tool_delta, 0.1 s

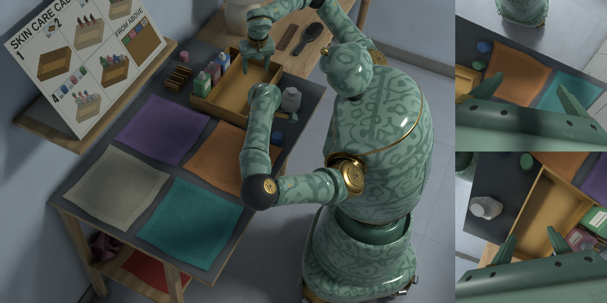R 107 1321 1373, 0 100 0, -97 0 -24, 64. L 110 1294 1017, 0 100 0, -31 0 -95, 110. Base. Camera 1481, 1 79 61, 100 -1 0

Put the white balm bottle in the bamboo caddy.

R511478505500500484500 L500500500500500500500 B500500500
